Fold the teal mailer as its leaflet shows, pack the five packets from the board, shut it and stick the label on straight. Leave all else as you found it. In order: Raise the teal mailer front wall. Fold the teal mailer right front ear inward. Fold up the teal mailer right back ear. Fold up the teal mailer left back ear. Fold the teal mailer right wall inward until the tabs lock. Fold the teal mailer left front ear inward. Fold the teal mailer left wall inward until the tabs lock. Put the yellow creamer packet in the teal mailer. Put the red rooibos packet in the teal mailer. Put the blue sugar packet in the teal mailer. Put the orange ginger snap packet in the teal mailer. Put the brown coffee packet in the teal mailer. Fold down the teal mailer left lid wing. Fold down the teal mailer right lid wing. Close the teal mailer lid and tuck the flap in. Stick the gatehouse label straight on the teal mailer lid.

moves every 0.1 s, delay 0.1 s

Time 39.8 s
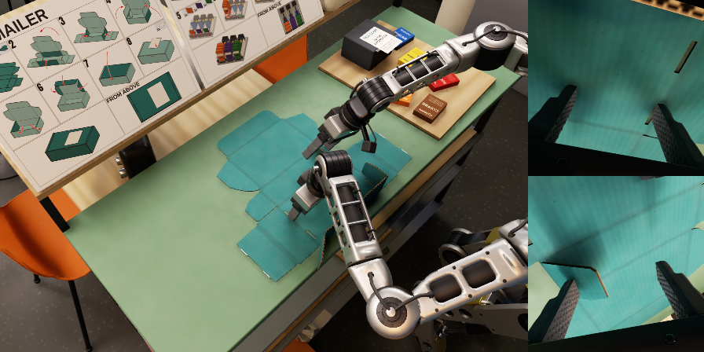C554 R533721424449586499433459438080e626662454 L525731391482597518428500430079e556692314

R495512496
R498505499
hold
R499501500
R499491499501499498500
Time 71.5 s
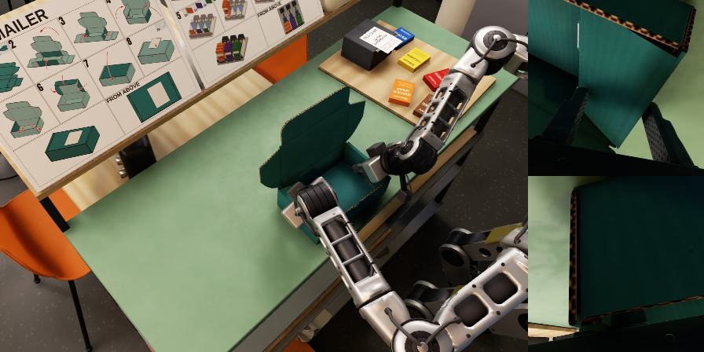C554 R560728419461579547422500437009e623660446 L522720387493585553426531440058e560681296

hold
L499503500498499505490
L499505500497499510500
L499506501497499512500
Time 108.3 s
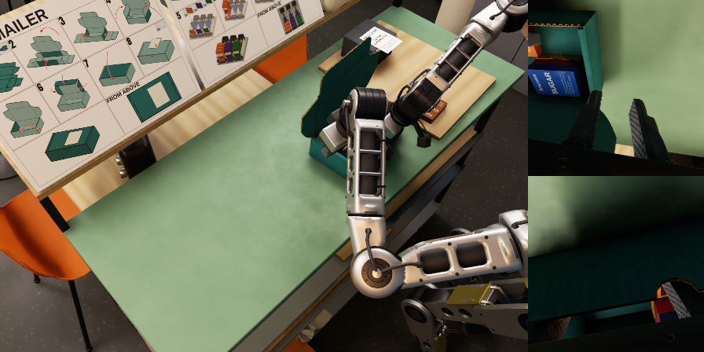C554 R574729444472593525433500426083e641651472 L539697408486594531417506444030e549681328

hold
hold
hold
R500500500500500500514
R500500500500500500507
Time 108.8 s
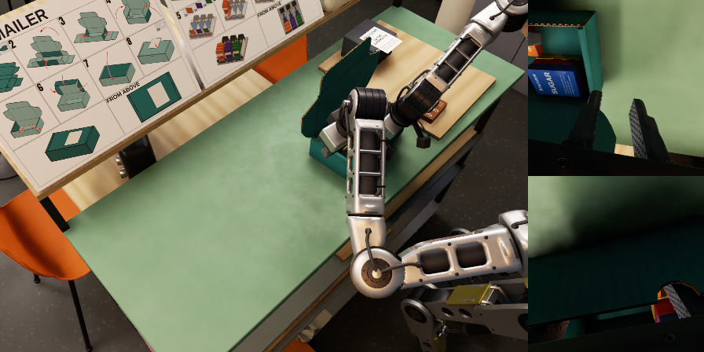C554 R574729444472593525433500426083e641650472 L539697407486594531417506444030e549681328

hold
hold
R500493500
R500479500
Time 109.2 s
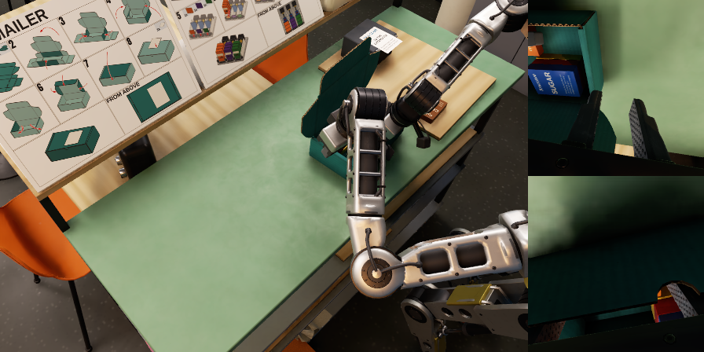C554 R574729444472593525433500426090e641650472 L539697408486594531417506444030e549681328

R500465500
R501455501
R512460505
R528476513e527481516
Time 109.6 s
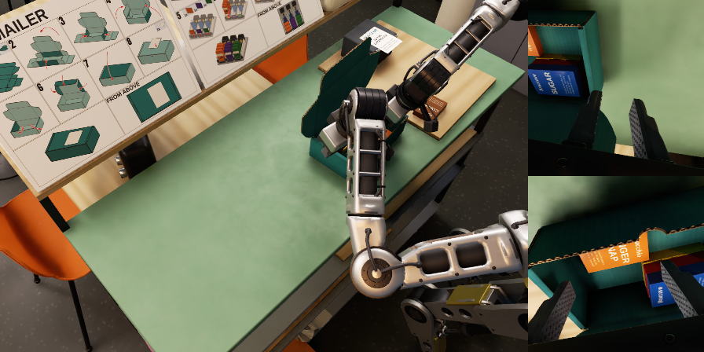C554 R575713444472593525433500426090e644644473 L539697407486594531417506444030e549681328

R540491519e535487521
R546499521e540494523
R547503521500499499500e543499523
R547503521e546502521
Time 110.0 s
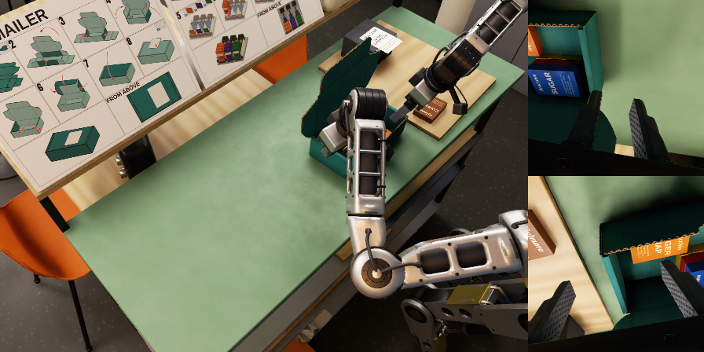C554 R593709452472593525433500426090e658638482 L539697408486594531417506444030e549681328

R547504522e549503518
R547504522e552504514
R543503519500499500500
R535502516
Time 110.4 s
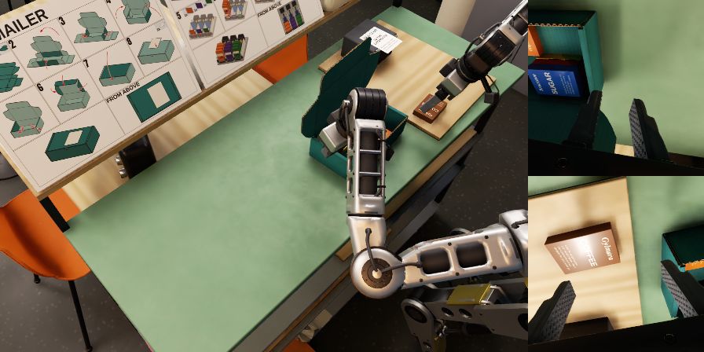C554 R613710461472593524434500425090e681639490 L539697408486594531417506444030e549681328

R523502511
R510502504
R502501501
hold
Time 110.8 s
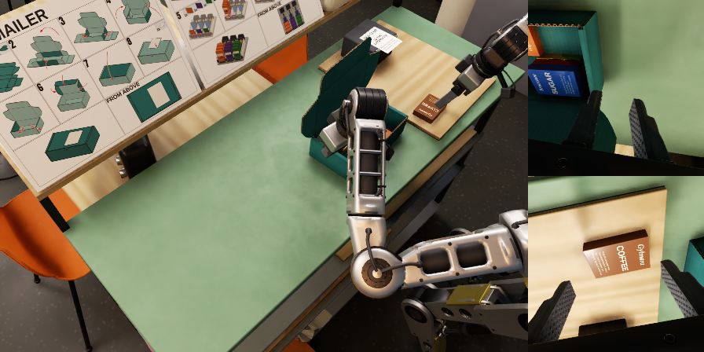C554 R622711465471593524435499424090e695642492 L539697407486594531417506444030e549681328

hold
R496509501500501500510
R492519502
R490527504500501499500
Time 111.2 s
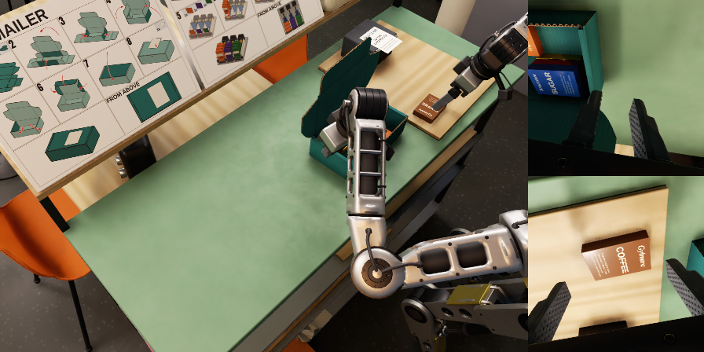C554 R621714465472593525434500425100e693643492 L539697407486594531417506444030e549681328

R490529506e481510500
R491526505500501500500
R494520505
R497511503
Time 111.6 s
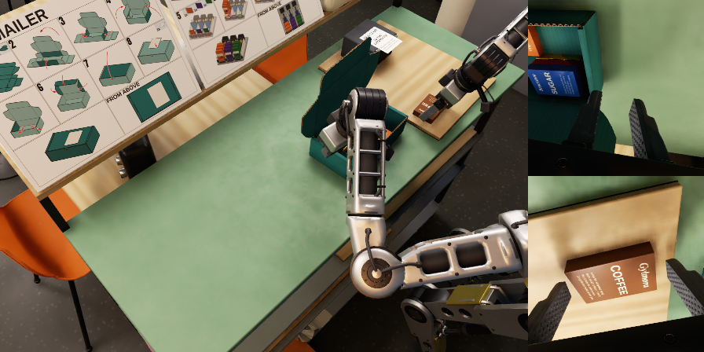C554 R616725468473593525433500426100e686647493 L539697407486594531417506444030e549681328

hold
hold
hold
R500500500500500500476
hold
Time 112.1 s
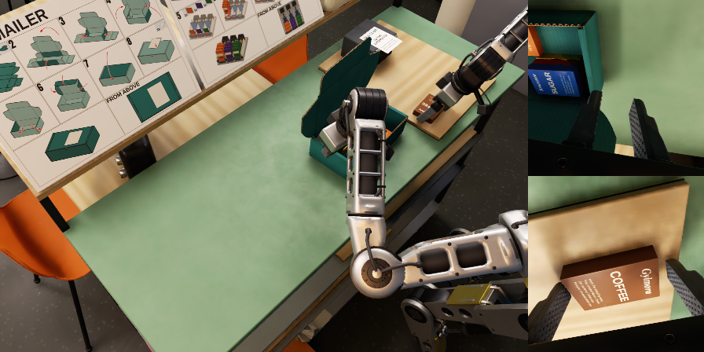C554 R616727468473593525433500426100e685649493 L539697408486594531417506444030e549681328

hold
hold
R500493500
R500481500
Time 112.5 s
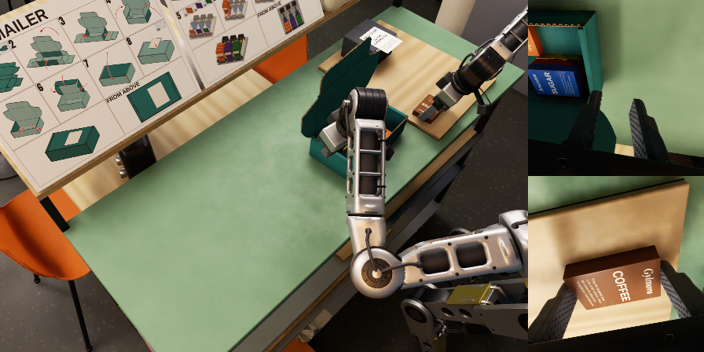C554 R616727468473593525433500426083e685649493 L539697408486594531417506444030e549681328

R495470502500500501490
R486463506
R474467509e487481494
R463477511
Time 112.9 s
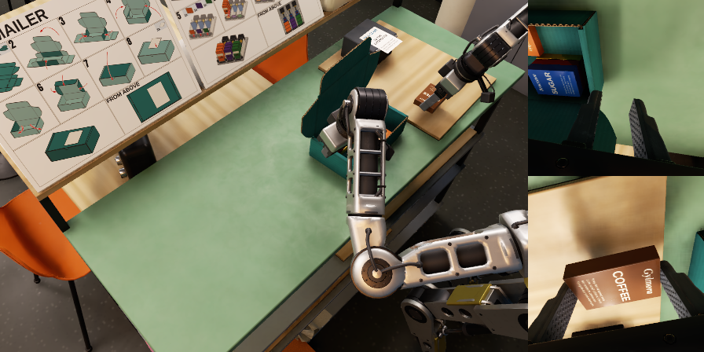C554 R613715469472593525433500426083e687644492 L539697408486594531417506444030e549681328

R457486505
R456491493
R459494480
R465497468e457495482
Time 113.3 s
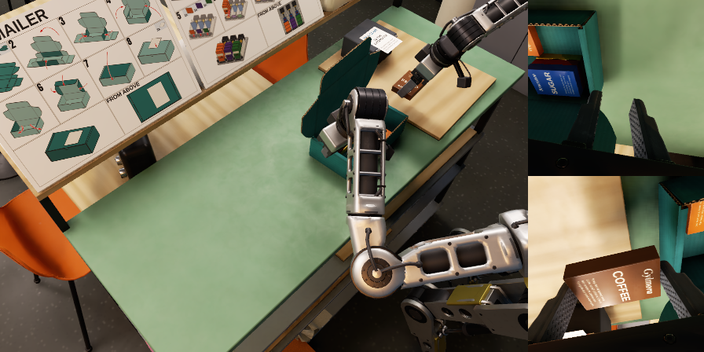C554 R595708471473593525433500426083e673639488 L539697408486594531417506444030e549681328

R470500462e458495479
R473501460e461498478
R475506461e463503477
R478512464e466507477
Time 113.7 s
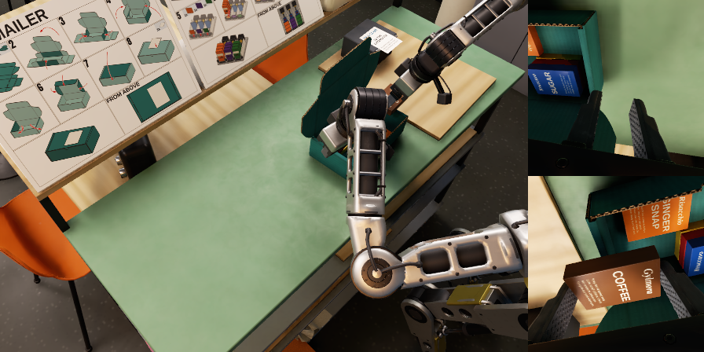C554 R581707455473593525433500426083e654638480 L539697408486594531417506444030e549681328

R484521473
R492532487
R498534498
R501527501
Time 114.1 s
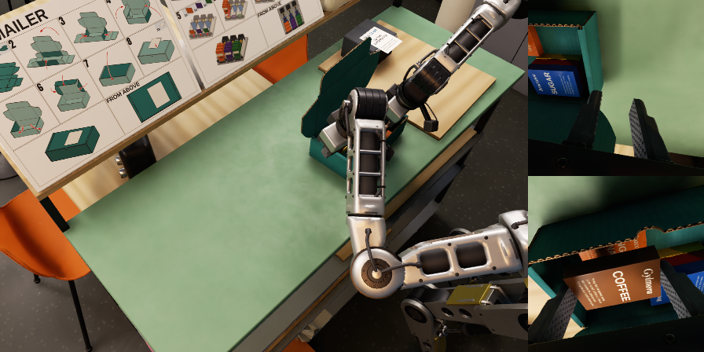C554 R574717443473593525433500426083e643643472 L539697407486594531417506444030e549681328

R501516500
hold
R500501500
hold
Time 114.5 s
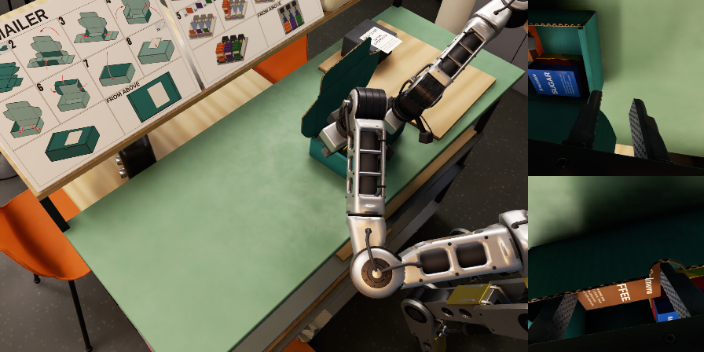C554 R574725444472593525433500426083e641648473 L539697408486594531417506444030e549681328

R500500500
R500500500500500500514 L500500500499500500516
R500500500500500500507
hold
hold
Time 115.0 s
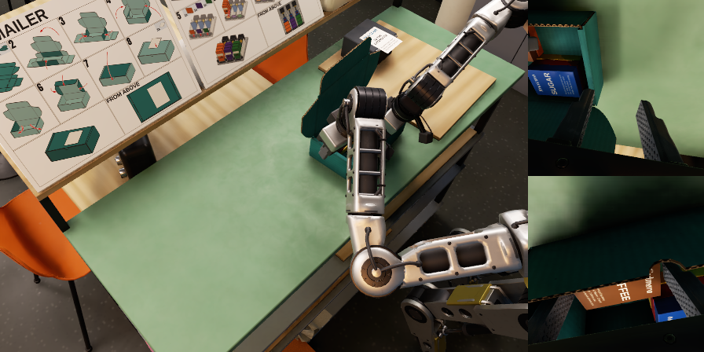C554 R574725444472593525433500426090e641648473 L539697408486594530417505444046e549681329

R500493500
R500480500e503485499
R501467501500498499500 L500498501500503500500
R502458504500495499500 L499495503499507501500
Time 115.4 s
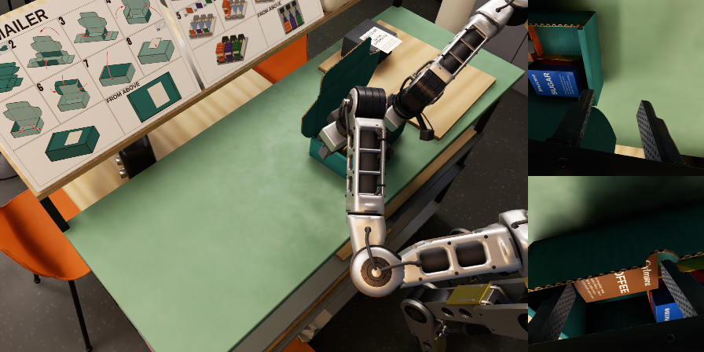C554 R574721444472593525433500426090e642645472 L539697408486594530417505444046e549681329

R504459509500492499500 L498491505498511501500e496487504
R506469515500487498500 L498489507497515501500e495482505
R507478517500483497500 L497487507497517502500e497488510
R507482518500482497500 L498487508497517502500e497488512
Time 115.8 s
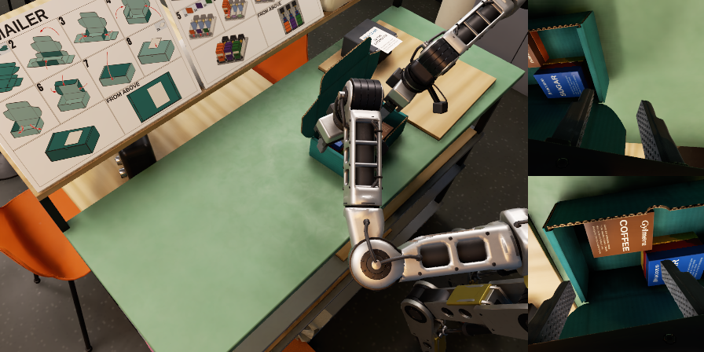C554 R576704447471593521443501418090e650637476 L539693410490595529409503458046e547676330

R507483518500483497500 L498488508498517501500e497485509
R507484518499483497500 L496488507498517501500e498486508
R507484518499483497500 L496489508498517501500e498485510
R508484518500483497500 L496491509498518501500e498483510
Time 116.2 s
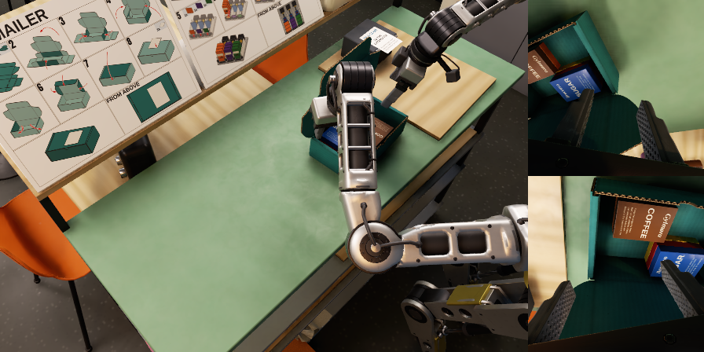C554 R579696455470595513467502406090e659636482 L537688413495596528401500483046e546670335

R507484518500483497500 L494491508499518500500e499487510
R506484517500482497500 L493492508499517500500e500490511
R505486516500482497500 L493494508499517500500
R503487515500483498500 L492495509500517500500
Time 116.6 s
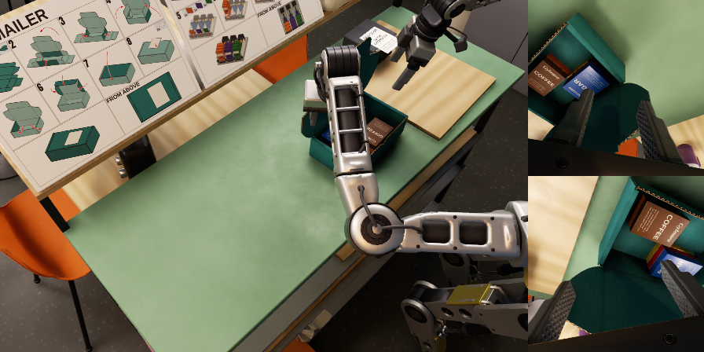C554 R582689463472596504494503400090e665636485 L535684417502597526401500511046e546664340

R501490514499483499500 L491496509501517499500
R498492513499482499500 L490497509501518499500
R496493513499482499500 L490498509501518499500
R494494511499483500500 L490498509501517498500
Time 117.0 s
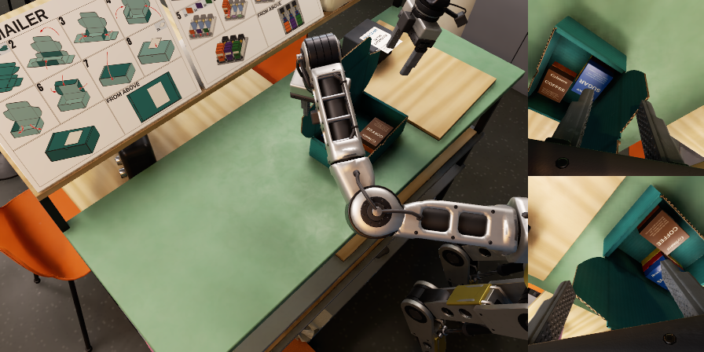C554 R583684470474597496521502402090e667638486 L531682421511596525407501537046e547662347

R493496511499483500500 L490499509502517498500
R491497510498482501500 L490502510502517499500
R490498510498482501500e490504496 L494509510501514499500
R490499509499483501500e486501494 L500518509500509500500
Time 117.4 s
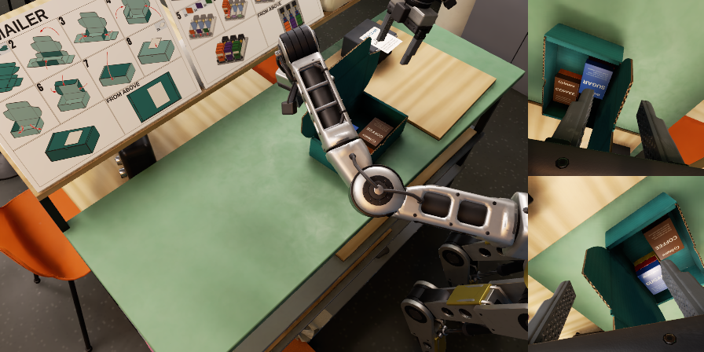C554 R580682474476596487546499411090e664641486 L526682425520595523420502560046e548659355

R490500509499483501500 L503524507500504500500
R489501508498483501500 L505525505
R489508505498486501500 L504518504
R491518500500491501500 L502508502
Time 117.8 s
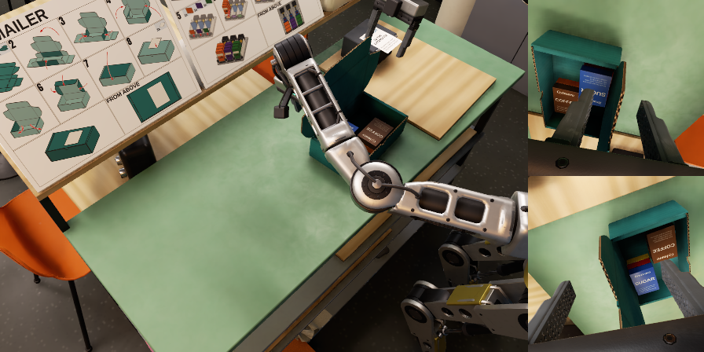C554 R575682478480595478568498427090e657643483 L527691428523595521426503567046e549663358

R494524496500496501500
R495525494500499500500
R496518496
R498508498
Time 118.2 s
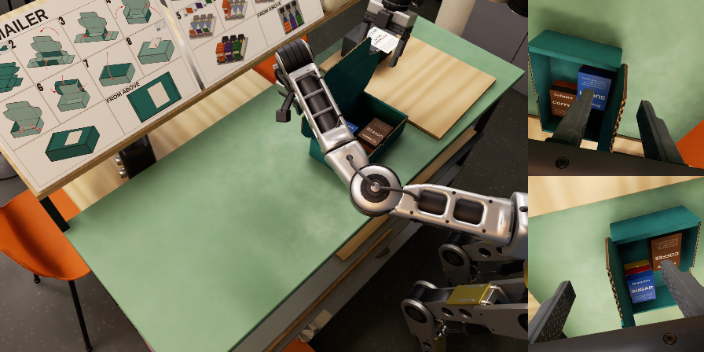C554 R572691477481595475574497433090e653648482 L528693429523595521426503567046e549664358

hold
hold
hold
R500500500500500500460 L499500500500500500460
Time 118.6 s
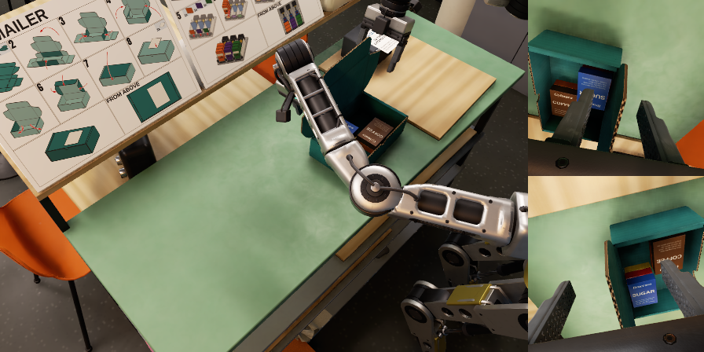C554 R571693477481595476574498433090e653649482 L528693429523595521426503567046e549664358

R500500500500500500460 L500500500500500500460
R500500500500500500460 L500500500500500500475
R500500500500500500460
R500500500500500500460
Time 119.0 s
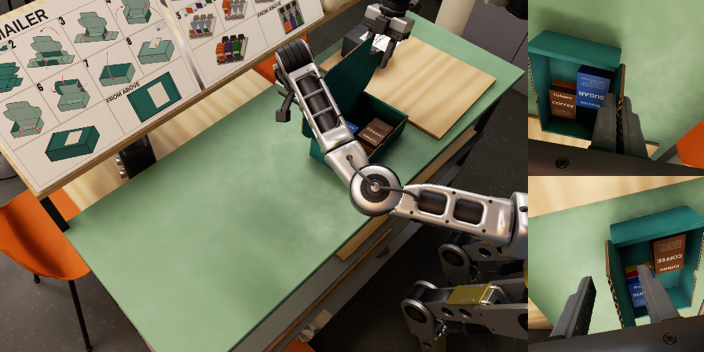C554 R571693477481595476574498433045e653649482 L528693429522595521426503567003e549664358

R500500500500500500485
hold
hold
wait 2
R500499499500503500500 L501500499500497500500
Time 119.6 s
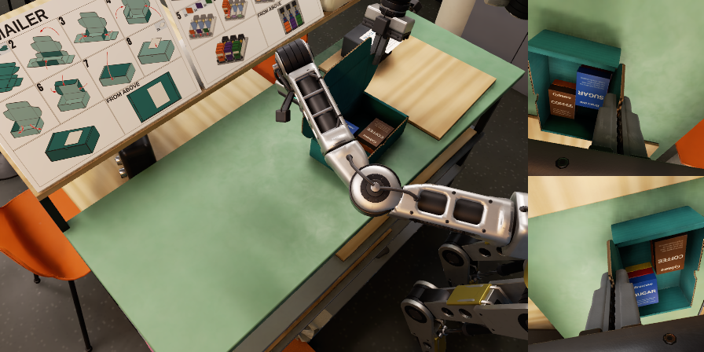C554 R571693477481595476574498433002e653649482 L528693429522595521426503567002e549664358

R501499498500510500500 L502500499500490500500
R502500497500515500500e510494505 L503500498500485500500
R502500496500517500500 L504500499500483500500
R502499496500517500500 L504500499500483500500
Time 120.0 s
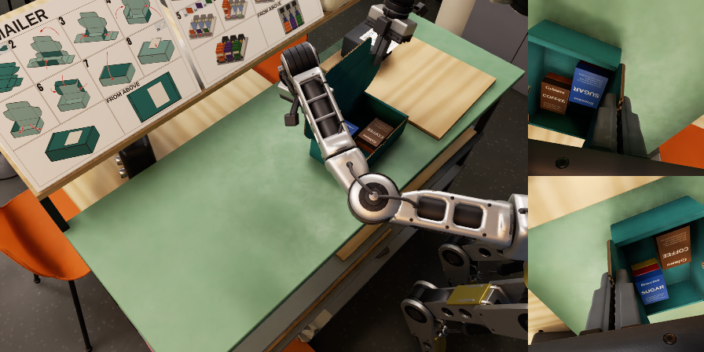C554 R572693476477595480562498422002e656648483 L529693428518595524416502554002e548666354

R502499496500517500500 L504500499500483500500
R501500496500518500500 L505500499500482500500e498502488
R501500495500518500500 L505500499500482500500
R501500495500518500500 L505500499500483500500
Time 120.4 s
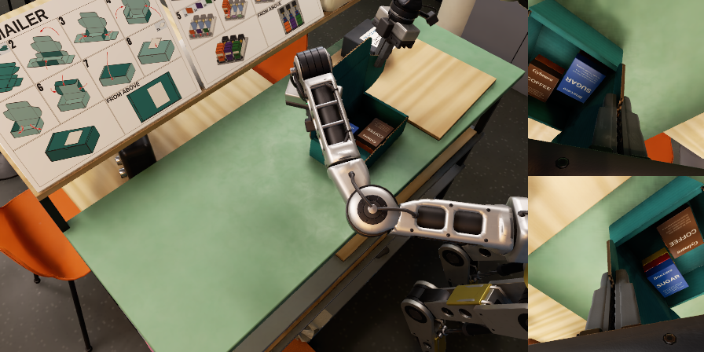C554 R573693474473595487539499408002e659646485 L530693427510595528404502529002e547667349

R501500495500517501500 L505500499501483501500
R501500495501517501500 L505500499501482501500
R501500494501518501500e503491499 L505500500501482501500
R501500494501518502500e502489498 L506500500501483501500
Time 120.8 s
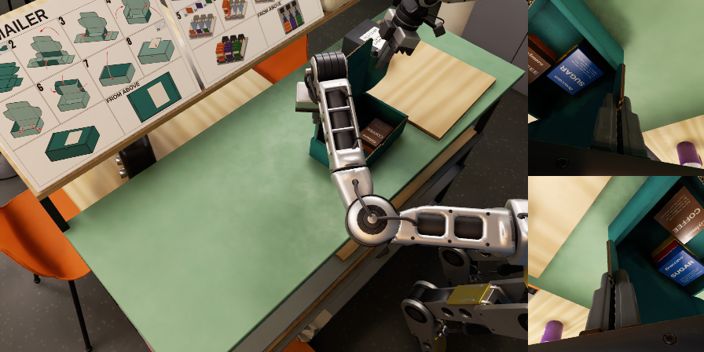C554 R574693472469595496513500401002e662644486 L532693427501595531400500502002e547669345

R501500494501517502500 L506500500502483501500
R501500494501517502500 L506500500502483501500
R501500494501517502500 L506500500502483501500
R501501494501517503500 L506501500502483501500
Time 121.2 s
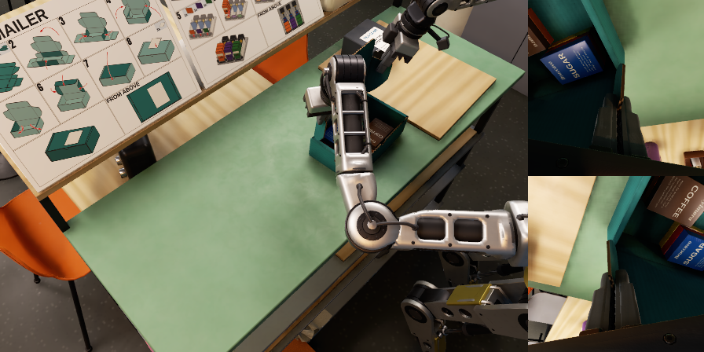C554 R574693470467594507485502401002e662640485 L535693426490594532403498476002e547670343

R501501494501517504500 L506501500503483502500
R501501493502517504500 L507501499504483502500
R501501493502517505500 L507501499505483502500e500501496
R501502493502516506500 L507502499505484503500
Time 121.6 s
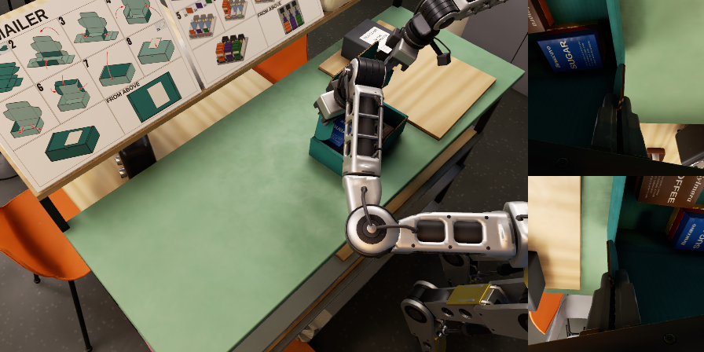C554 R575694467465592518460503408002e661637483 L538694426478592533413497451002e547672342

R501503493503515507500 L507503499506484503500
R502504493503515508500e495492494 L508504499508485504500
R503504492504514509500 L508504498509486505500
R504505492505512510500 L508505497509488506500
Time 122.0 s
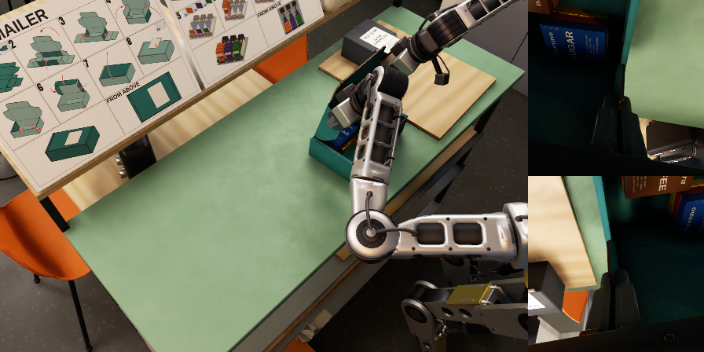C554 R576695464460586532439501421002e660634481 L541695425464586536427498431002e547673340

R505507492506510511500 L508507496510490507500
R506508492508507512500 L508508495511494509500
R507509492510503512500 L508509494511498511500
R507511493511501513500 L507511493511499513500
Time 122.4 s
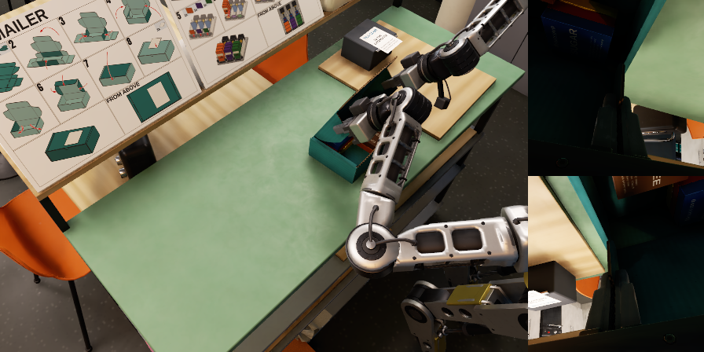C554 R578698461451574547430498429002e657633480 L544698423449574544437502423002e548678336

R507512494512500513500 L507512493511500513500
R507512494511500512500e484509492 L506512494511500513500
R506513495511500512500 L506513495511500512500e506513485
R505513495511500512500 L505513495511500512500
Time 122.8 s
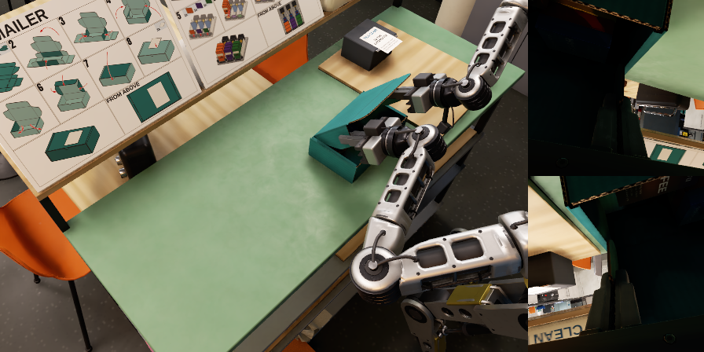C554 R581703458438552558430497429002e652637478 L547703421436552556436503423002e550685327

R505513496510500511500 L504513496510500511500
R503510497507500508500 L503509497507500508500
R501505498 L502505499
hold
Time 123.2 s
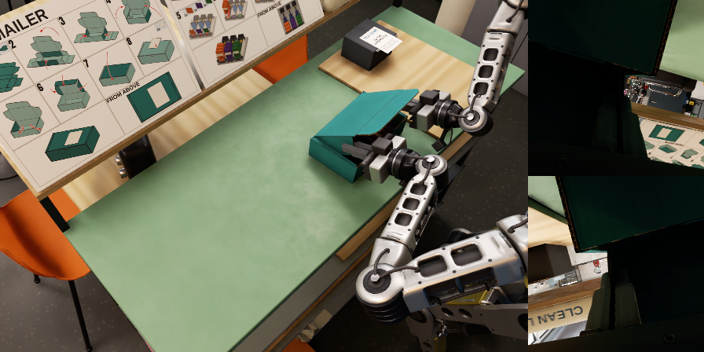C554 R583707457431533564431496428002e644645474 L549707419429533562435504424002e554691322

L500501500
hold
R500500500500500500500
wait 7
R500500500500500500524
hold
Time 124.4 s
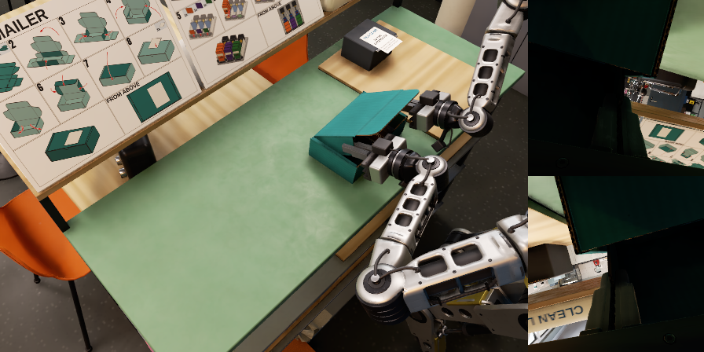C554 R583707457431533564431496428002e644645474 L549707419429533562435504424002e554691322

hold
hold
R501500499499499500500
R506498494496493500500
R510496490493488500500
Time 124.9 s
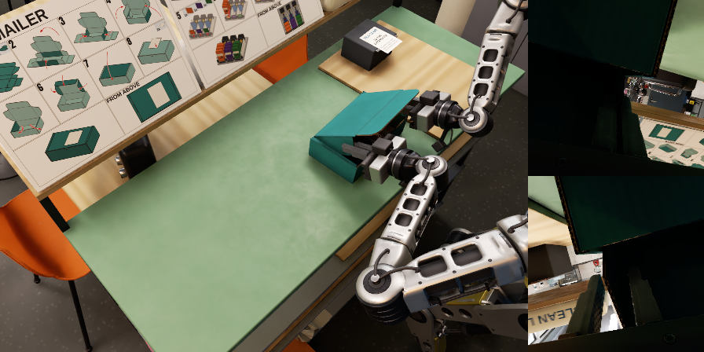C554 R583707457431534564431496428026e644645474 L549707419429534562435504424002e554691322

R512495491491486499500e533496523
R511495492490485499500e540498525
R510496494489485499500e544499523
R509497497489487497500e548503522
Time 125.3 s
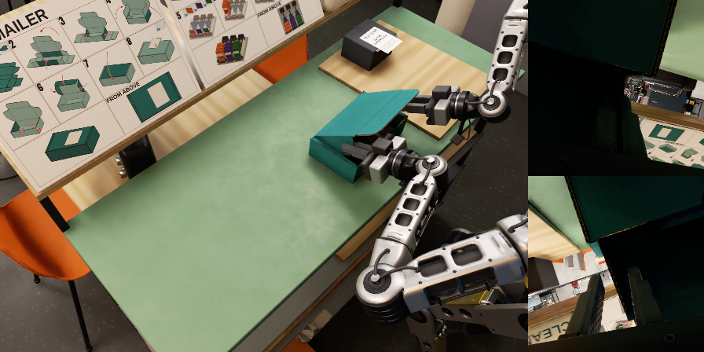C554 R588705453420541544447486416026e657643483 L549707419429534562435504424002e554691322

R513498507488490494500e557502520
R516499515486493493500e562502515
R514496517484498494500e554499508
R509493516483502495500e540494502
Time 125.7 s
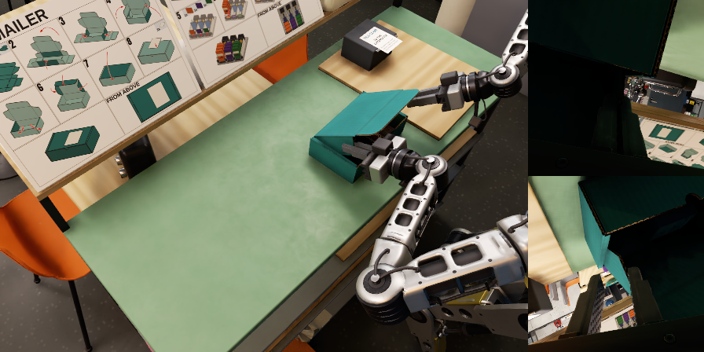C554 R593704455418553522459473413026e681643491 L549707419429534562435504424002e554691322

R504491515483504497500
R502491514483506498500e523498499
R500491512483506497500e518499499
R496491511483504496500e511495498
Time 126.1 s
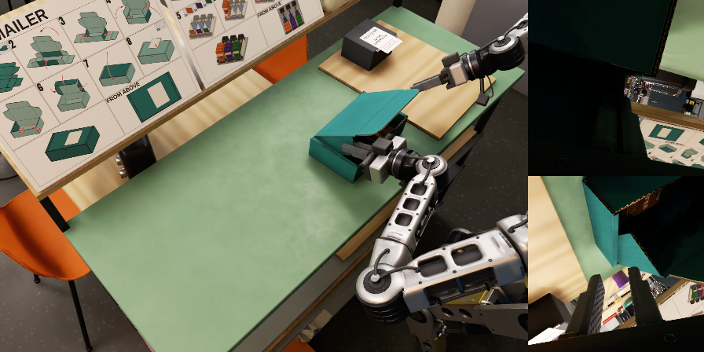C554 R596701462422562511453454425026e696642492 L549707419429534562435504424002e554691322

R488491508483500494500e500492498
R479491504484497493500e486491498
R471492499486494492500e474496500
R466493495488491492500e465504501
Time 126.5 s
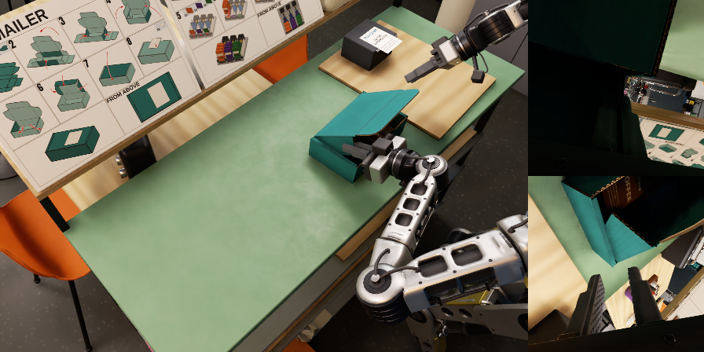C554 R591696465428569495447441439026e696639491 L549707419429534562435504424002e554691322

R464496491488489492500
R463500488488489492500
R467507485490490494500
R472514483492492496500
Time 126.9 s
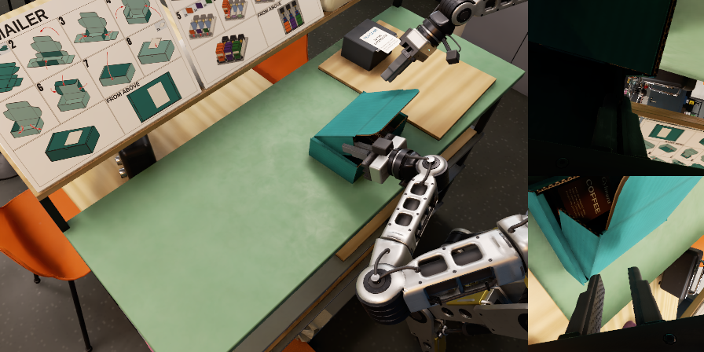C554 R575694462439574472448436443026e678643491 L549707419429534562435504424002e554691322

R476516483494494497500
R480515485495496498500
R489509492497498499500
R497503498
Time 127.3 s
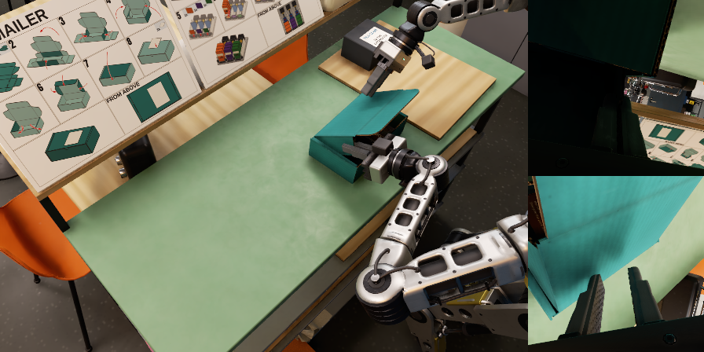C554 R564701454447574458450433445026e664651488 L549707419429534562435504424002e554691322

hold
hold
hold
hold
L500501500500500500528
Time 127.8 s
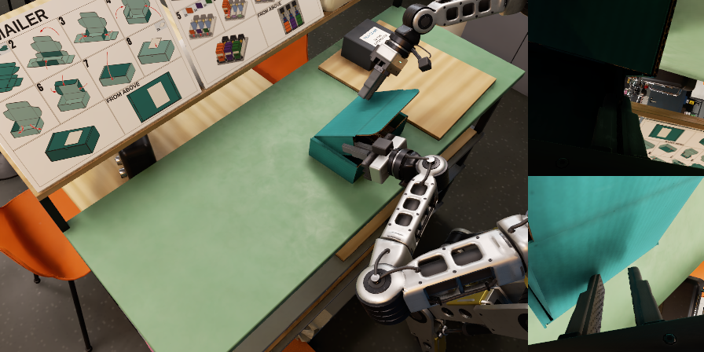C554 R563701454447574458450433445026e663652488 L549707419429534562435504424002e554691322

hold
hold
hold
L502498498500503498500
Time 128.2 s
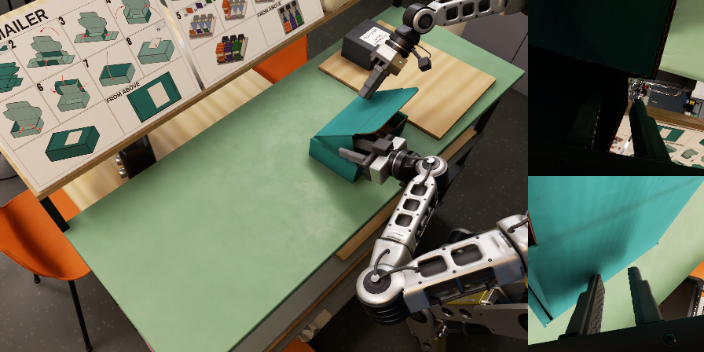C554 R563701454447574458451433445026e663652488 L549708419429534562435504424030e554691322

L508496493500509495500
L511494490501513493500
L510494490501514491500
L508495491500515489500
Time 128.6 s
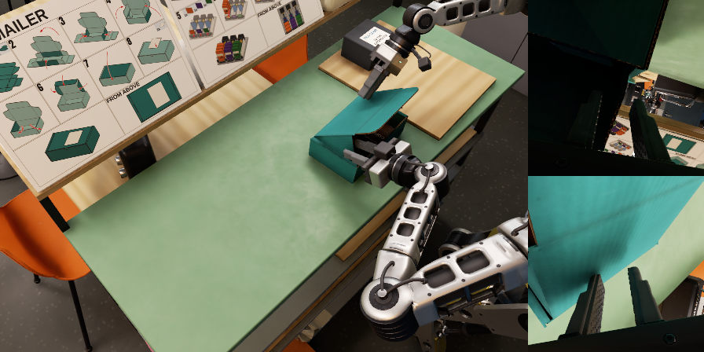C554 R563701454447574458451433445026e663652488 L553706416442539571426510434030e554687313

L507496491499515488500
L501498488497513487500
L491499483494509486500
R502504499e501497500 L479494478492503488500
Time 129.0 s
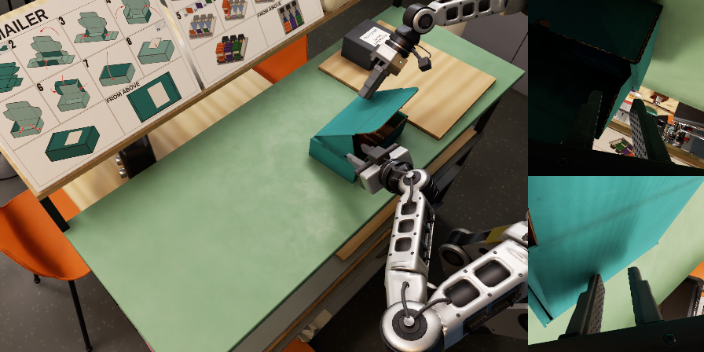C554 R563701454447574458451433445026e663652488 L554705411466550579417523449030e557674299

R504509496 L470488473489498493500
R506514494 L472483475487497499500
R506516494 L482481482486500505500
R505514496 L492482490486504509500
